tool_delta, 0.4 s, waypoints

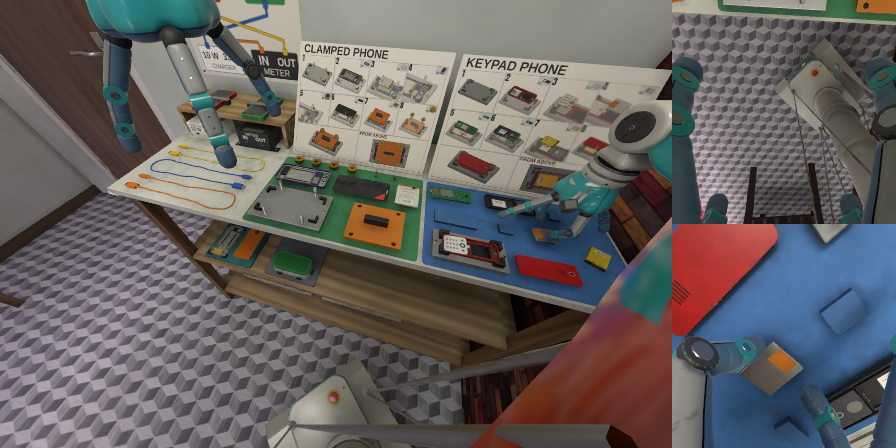R 448 368 302, -1 100 0, 20 0 98, 39, tips 0 -26 123, 96 0 109, 0 26 123, -96 0 108. L -137 116 238, 0 100 0, 85 0 52, 126, tips 0 73 123, 73 0 123, 0 -73 123, -73 0 123. Base. Camera 417, 0 77 64, 100 0 0

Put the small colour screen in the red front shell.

R475509507499500498501t500500500i500500500m500500500r500500501 L500500500 B500500500
